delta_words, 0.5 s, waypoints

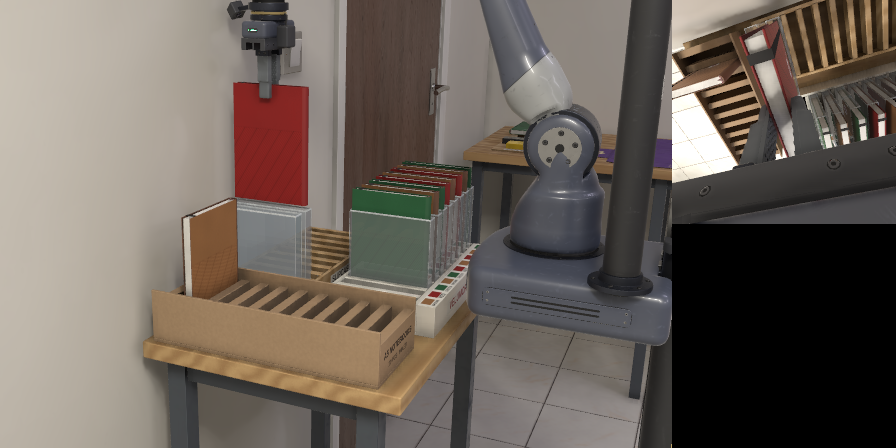R -116 180 1475, 0 100 0, 41 0 91, 17. Base. Camera 564, 0 28 96, 100 -2 0

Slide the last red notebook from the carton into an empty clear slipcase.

R down 10 close 6 B500500500
